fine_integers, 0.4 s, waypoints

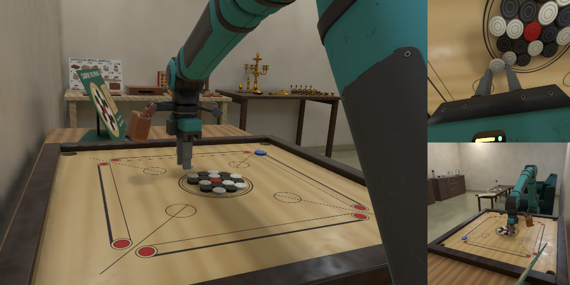R 897 4 37, 0 -1 -100, -99 -12 0, 30. Base. Camera 107 215 289, 91 -34 -23, -33 -94 5
89668,367,3687,23523,-20782,99,3006,0,0,0

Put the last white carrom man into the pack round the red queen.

80894,1362,2887,25118,-18820,-12,2703,-25,0,0
